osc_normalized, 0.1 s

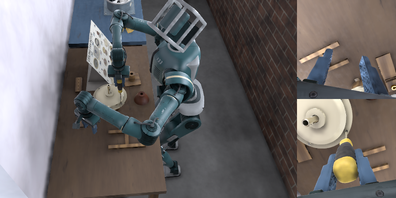R 333 90 266, 0 1 -100, -100 3 0, 29. L 455 391 281, 0 -1 -100, 81 -58 1, 46. Base. Camera 221 1126 1371, -3 -64 -76, -100 1 3

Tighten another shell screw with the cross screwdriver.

[-0.001, -0.002, 0.000, 0.000, 0.001, 0.334, 1.00, 0.000, 0.000, 0.000, 0.000, 0.000, 0.000, 0.17, 0.000, 0.000, 0.000]
